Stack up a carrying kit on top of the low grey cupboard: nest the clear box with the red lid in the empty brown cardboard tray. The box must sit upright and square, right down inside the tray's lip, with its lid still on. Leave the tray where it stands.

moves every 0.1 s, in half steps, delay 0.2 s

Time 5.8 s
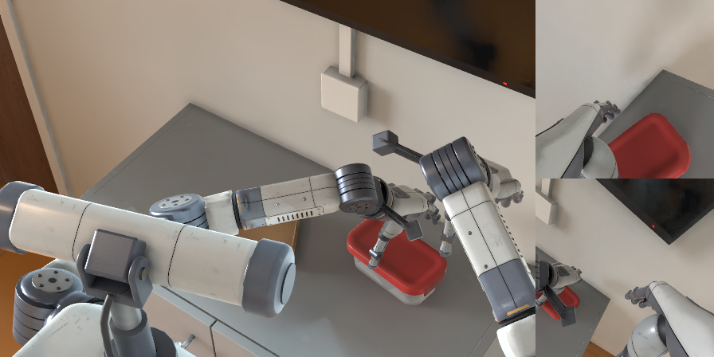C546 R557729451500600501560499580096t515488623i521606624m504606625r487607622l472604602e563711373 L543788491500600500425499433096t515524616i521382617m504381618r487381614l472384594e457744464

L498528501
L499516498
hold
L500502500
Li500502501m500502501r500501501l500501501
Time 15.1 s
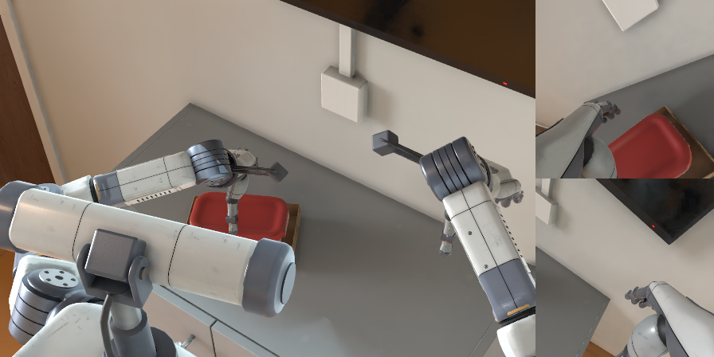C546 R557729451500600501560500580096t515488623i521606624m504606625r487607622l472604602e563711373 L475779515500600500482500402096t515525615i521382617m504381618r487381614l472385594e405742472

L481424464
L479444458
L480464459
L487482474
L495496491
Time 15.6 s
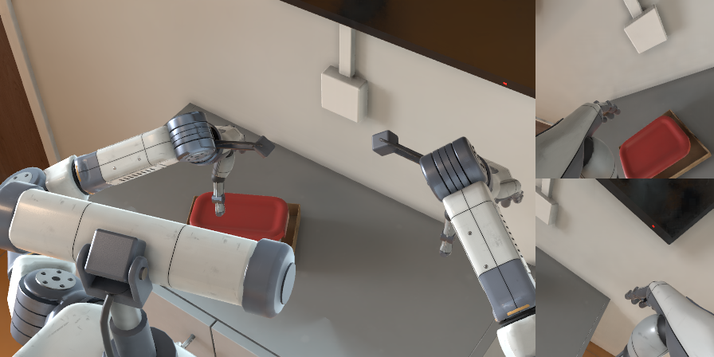C546 R557729451500600501560500580096t515488623i521606624m504606625r487607622l472604602e563711373 L470761505501600500482501402096t515524616i521382617m504381618r487381614l472384593e401736473

hold
hold
hold
hold
hold
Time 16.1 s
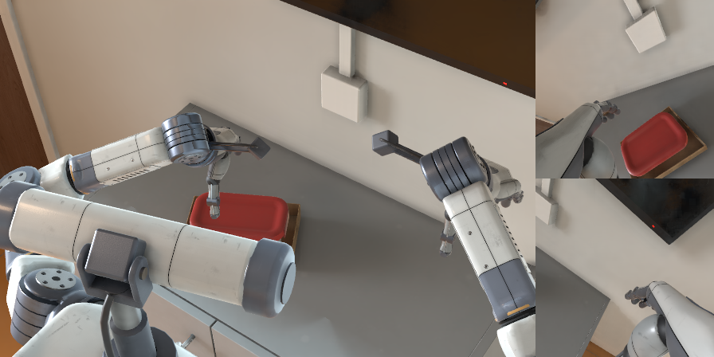C546 R557729451500600501560499580096t515488623i521606624m504606625r487607622l472604602e563711373 L470761504501600500482500402096t515524616i521382617m504381617r487381614l472384593e400736473

hold
hold
hold
hold
hold
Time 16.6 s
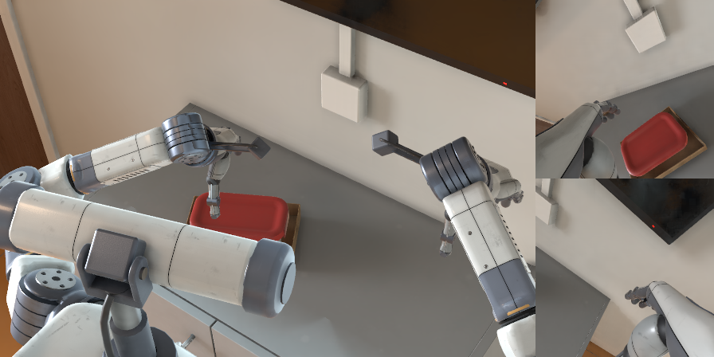C546 R557729451500600501560499580096t515488623i521606624m504606625r487607622l472604602e563711373 L470761504501600500482500402096t515524616i521382617m504381617r487381614l472384593e400736473

hold
hold
hold
hold
hold
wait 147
done
